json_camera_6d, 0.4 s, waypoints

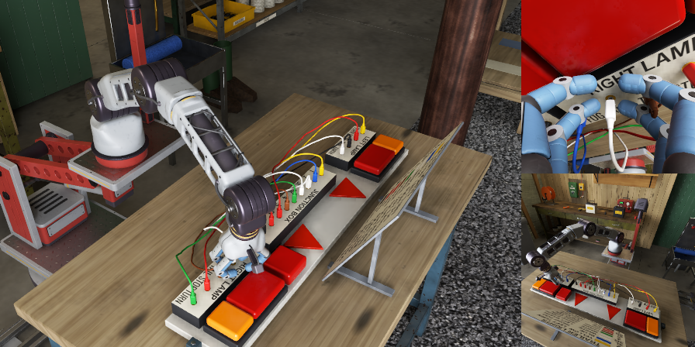R -51 205 1217, -12 62 78, -90 26 -35, 20, tips 18 -18 131, 18 18 131, -18 19 141, -18 -17 145. Base. Camera 1807, 1 -80 -60
{"arm": {"position": [-0.051, 0.205, 1.217], "rotation": [0.414, 0.742, -0.527, -0.902, 0.257, -0.347], "gripper": 0.020, "thumb": [0.018, -0.018, 0.131], "index": [0.018, 0.018, 0.131], "middle": [-0.018, 0.019, 0.141], "ring": [-0.018, -0.017, 0.145]}, "base": [0.000, 0.000, 0.000]}

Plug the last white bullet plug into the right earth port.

{"arm": {"position": [-0.052, 0.207, 1.216], "rotation": [0.418, 0.742, -0.524, -0.901, 0.265, -0.343], "gripper": 0.019, "thumb": [0.018, -0.018, 0.131], "index": [0.018, 0.018, 0.131], "middle": [-0.018, 0.015, 0.147], "ring": [-0.018, -0.016, 0.146]}, "base": [0.000, 0.000, 0.000]}
